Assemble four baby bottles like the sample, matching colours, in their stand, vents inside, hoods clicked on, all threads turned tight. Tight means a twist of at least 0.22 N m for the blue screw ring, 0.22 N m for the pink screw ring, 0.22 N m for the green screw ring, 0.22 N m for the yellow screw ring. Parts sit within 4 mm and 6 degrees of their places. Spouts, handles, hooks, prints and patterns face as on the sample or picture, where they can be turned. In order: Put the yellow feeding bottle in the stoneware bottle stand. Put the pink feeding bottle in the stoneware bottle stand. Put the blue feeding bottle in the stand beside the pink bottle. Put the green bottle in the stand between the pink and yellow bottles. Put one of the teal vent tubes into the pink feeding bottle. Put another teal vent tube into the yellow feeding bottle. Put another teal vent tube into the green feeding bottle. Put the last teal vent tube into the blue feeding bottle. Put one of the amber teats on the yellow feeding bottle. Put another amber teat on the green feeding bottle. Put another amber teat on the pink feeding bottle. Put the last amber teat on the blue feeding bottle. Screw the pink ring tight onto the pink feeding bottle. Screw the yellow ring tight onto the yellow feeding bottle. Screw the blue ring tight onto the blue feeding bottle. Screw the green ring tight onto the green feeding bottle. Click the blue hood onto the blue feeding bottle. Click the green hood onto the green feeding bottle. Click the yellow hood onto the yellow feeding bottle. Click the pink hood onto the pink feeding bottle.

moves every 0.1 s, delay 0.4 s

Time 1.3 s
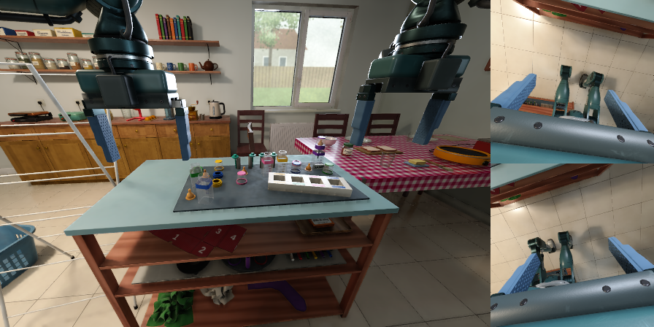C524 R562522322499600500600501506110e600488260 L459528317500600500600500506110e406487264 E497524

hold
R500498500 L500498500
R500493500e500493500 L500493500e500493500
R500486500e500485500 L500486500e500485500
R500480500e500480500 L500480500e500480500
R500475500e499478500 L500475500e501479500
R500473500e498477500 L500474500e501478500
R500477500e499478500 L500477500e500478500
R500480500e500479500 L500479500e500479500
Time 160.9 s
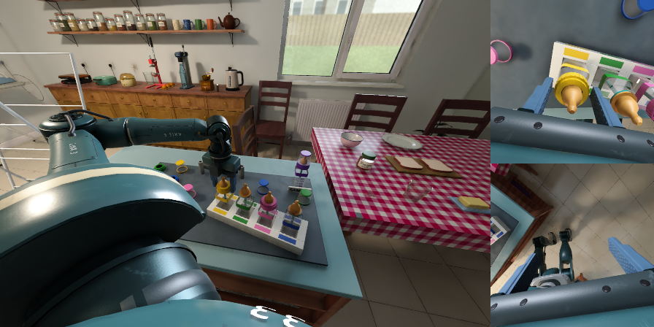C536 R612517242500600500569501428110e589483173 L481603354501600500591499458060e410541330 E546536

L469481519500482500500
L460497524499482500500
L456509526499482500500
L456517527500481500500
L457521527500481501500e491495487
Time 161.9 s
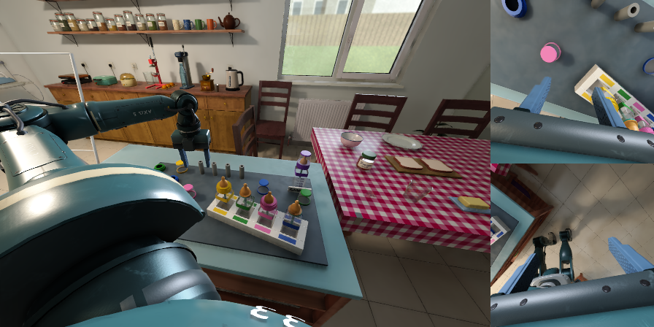C536 R612517242500600501569501428110e589483173 L453592372500600499600500507066e400533318 E546536

L459524526500481500500
L461526525501481500500
L464532523500481500500
L473535518500482501500
L485534511500485501500
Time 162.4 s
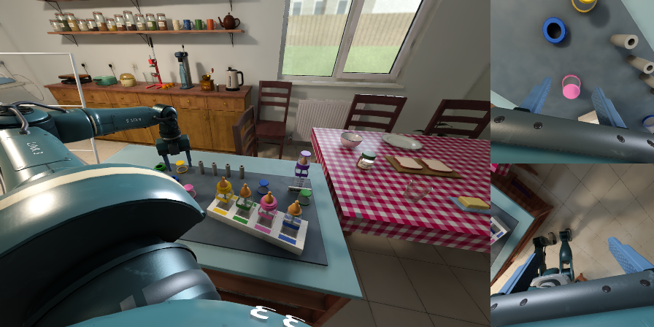C536 R612518242500600501569501428110e589483173 L430606386501600500591500542066e401534319 E546536

L494525505501491500500
L499512501501496500500
L500502500
hold
hold
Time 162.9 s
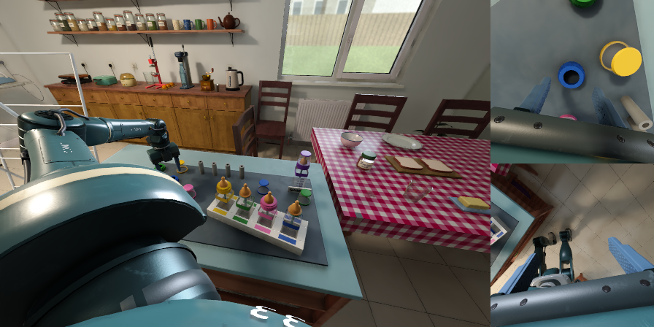C536 R612518242500600501569501428110e589483173 L416621395500600499575500567066e406538326 E546536

L501512498
L501522497
L501519498
L500510500
hold
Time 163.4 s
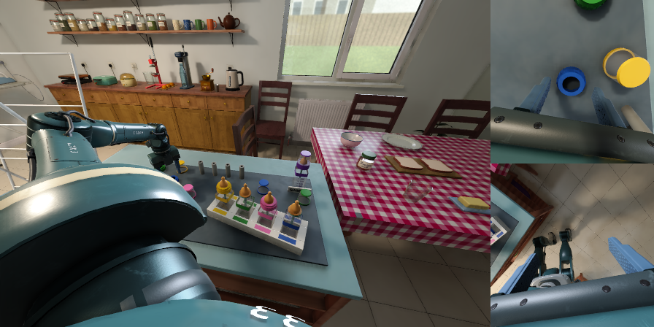C536 R612518242500600500569501428110e589483173 L415624395500600500572500569066e406539327 E546536

hold
hold
L501500500500500500480
hold
L500501500
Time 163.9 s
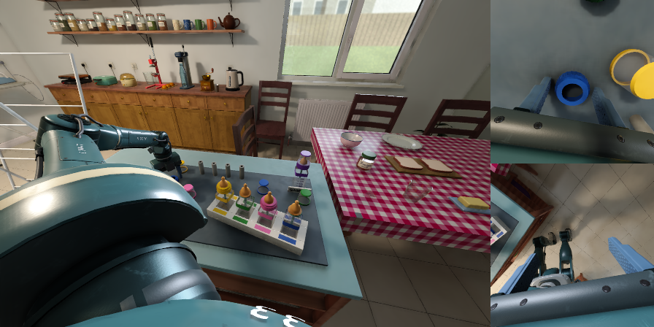C536 R612518242500600500569501428110e589483173 L415631395500600500572500569066e408541328 E546536

hold
hold
hold
L500501500500500500495
hold
hold
